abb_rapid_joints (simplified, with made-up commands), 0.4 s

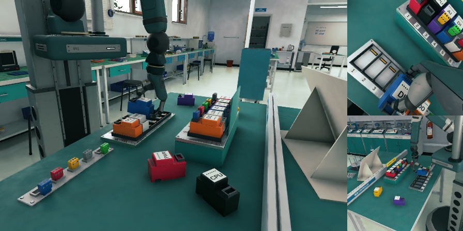R joints -26 42 129 15 4, 315 145 880, -63 -26 -73, 68 27 -68, 69, tips 15 5 124, 21 89 125, 4 90 125. Torso joints 743. Base. Camera 944 -352 1128, -65 68 -34, 71 70 3
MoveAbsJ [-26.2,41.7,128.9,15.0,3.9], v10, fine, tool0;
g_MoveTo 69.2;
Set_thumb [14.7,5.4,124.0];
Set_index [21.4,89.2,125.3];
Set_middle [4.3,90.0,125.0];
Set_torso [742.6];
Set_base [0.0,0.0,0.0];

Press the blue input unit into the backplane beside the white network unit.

MoveAbsJ [-26.1,45.4,127.7,12.2,4.1], v60, fine, tool0;
g_MoveTo 54.4;
Set_thumb [16.9,33.3,121.0];
Set_index [20.2,69.8,124.1];
Set_middle [4.5,79.9,124.0];
